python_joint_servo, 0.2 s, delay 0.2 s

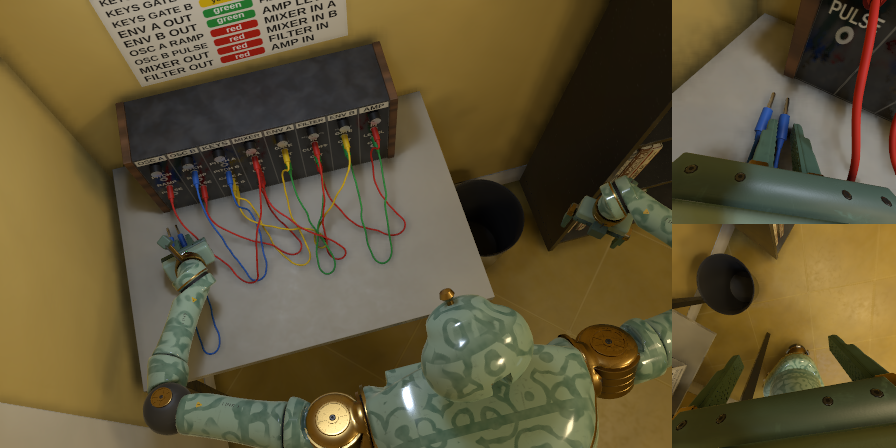R joints 74 85 -75 114 -127 94 -136, 414 -435 802, 0 -1 -100, -66 -75 1, 110. L joints 85 74 -94 91 46 -39 -103, 631 514 815, 74 19 -65, 25 -97 0, 18. Torso joints 218. Base. Camera 34 194 2227, 36 -3 -93, -23 -97 -6
right.servo_j([1.294, 1.478, -1.310, 1.997, -2.213, 1.635, -2.379])
right.gripper.move(0.110)
left.servo_j([1.492, 1.283, -1.640, 1.588, 0.799, -0.689, -1.804])
left.gripper.move(0.018)
torso.move(0.218)
base.move(0.000, 0.000, 0.000)

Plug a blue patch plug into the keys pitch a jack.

left.servo_j([1.491, 1.278, -1.638, 1.583, 0.797, -0.697, -1.794])
left.gripper.move(0.000)
